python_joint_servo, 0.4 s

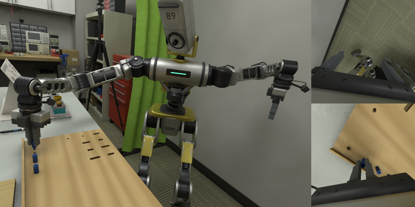R joints 49 58 -34 69 -116 99 -3, 474 -492 60, 0 0 -100, -3 100 0, 13. L joints 80 128 -64 133 -73 99 -112, 170 450 206, 0 0 -100, 87 -50 0, 110. Torso joints 314. Base. Camera 1013 -12 441, -95 -9 -30, -12 99 11
right.servo_j([0.855, 1.008, -0.600, 1.207, -2.032, 1.734, -0.051])
right.gripper.move(0.013)
left.servo_j([1.404, 2.230, -1.122, 2.316, -1.280, 1.727, -1.961])
left.gripper.move(0.110)
torso.move(0.314)
base.move(0.000, 0.000, 0.000)

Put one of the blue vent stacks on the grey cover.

right.servo_j([0.629, 1.335, -0.486, 1.457, -1.776, 1.703, -0.158])
right.gripper.move(0.000)
